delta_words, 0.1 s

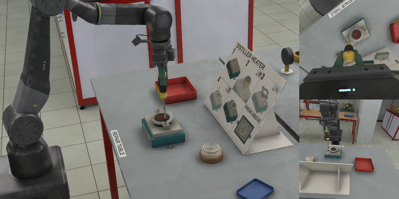R -4 749 1600, 2 100 0, 19 0 98, 31. Base. Camera 1007, -3 46 89, 100 7 0

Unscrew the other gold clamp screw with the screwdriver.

R left 1 near 2 cw 29 close 31 B500500500
